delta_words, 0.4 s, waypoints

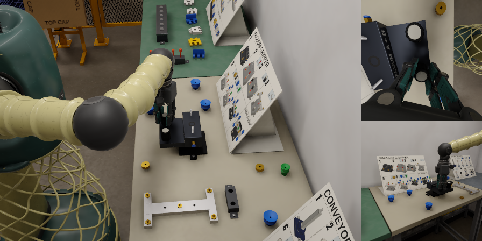R -84 918 1095, 0 100 0, -93 0 38, 28. Camera 1017, -2 65 76, 100 3 0

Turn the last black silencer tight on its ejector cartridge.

R up 1 cw 5 close 28
